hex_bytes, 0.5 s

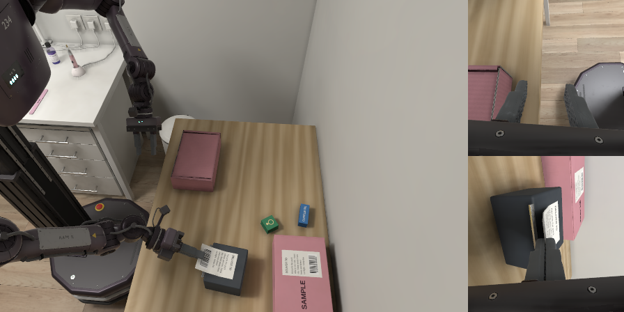R -99 915 359, 88 42 -19, 41 -91 -9, 0. L -309 878 721, 3 76 -65, -98 14 12, 45. Base. Camera 1014, 0 78 62, 100 0 0

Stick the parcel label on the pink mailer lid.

7F8A487AF800800800FFB80080080080080080097C800800800
